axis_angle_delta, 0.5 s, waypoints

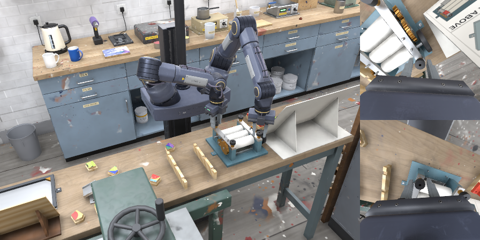R 383 2 114, 0 0 -100, -40 92 0, 35. L 539 140 114, 0 0 -100, 63 78 0, 35. Base. Camera 1437 -579 964, -77 29 -57, 38 92 -5

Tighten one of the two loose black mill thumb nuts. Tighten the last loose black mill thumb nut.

right position: 0.0 0.0 0.0; rotation: 0.12 0.30 -0.94 0.1; gripper: 0.0
left position: 0.0 0.0 0.0; rotation: 0.00 -0.03 -1.00 0.1; gripper: 0.0
base: 0.0 0.0 0.0
